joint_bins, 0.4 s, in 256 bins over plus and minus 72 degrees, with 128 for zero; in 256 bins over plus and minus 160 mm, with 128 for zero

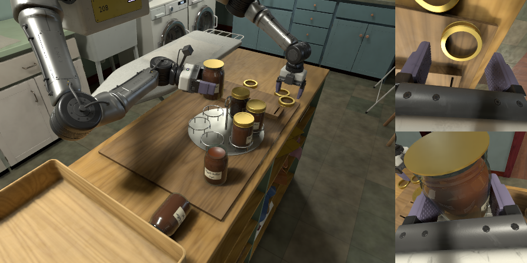R joints 45 26 -92 120 -35 -70 -95, 439 30 232, 89 42 -16, 42 -91 0, 71. L joints 62 42 -87 56 81 -66 106, 598 407 68, 0 0 -100, 100 0 0, 82. Torso joints 601. Base. Camera 837 -653 658, -43 65 -62, 83 56 0

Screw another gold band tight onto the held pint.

128 128 128 128 128 128 128 160 123 122 129 116 128 132 122 223 128 128 128 128
